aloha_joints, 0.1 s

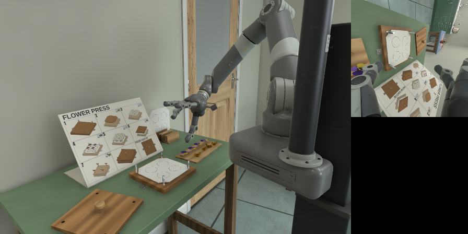R joints 53 42 46 117 6 68 -149, 467 104 971, -19 80 -57, -13 55 82, 130, tips 0 -79 176, 30 124 157, 0 75 178, -30 125 157. Torso joints 753. Base. Camera -293 671 1279, 79 -55 -27, -58 -81 -3
[0.916, 0.740, 0.801, 2.043, 0.112, 1.191, -2.605, 0.85, 0.000, -0.079, 0.176, 0.030, 0.124, 0.157, 0.000, 0.075, 0.178, -0.030, 0.125, 0.157, 0.753, 0.000, 0.000, 0.000]

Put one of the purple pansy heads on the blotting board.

[0.896, 0.691, 0.765, 2.049, 0.116, 1.141, -2.535, 0.74, 0.000, -0.072, 0.176, 0.030, 0.125, 0.157, 0.000, 0.063, 0.178, -0.030, 0.125, 0.157, 0.753, 0.000, 0.000, 0.000]
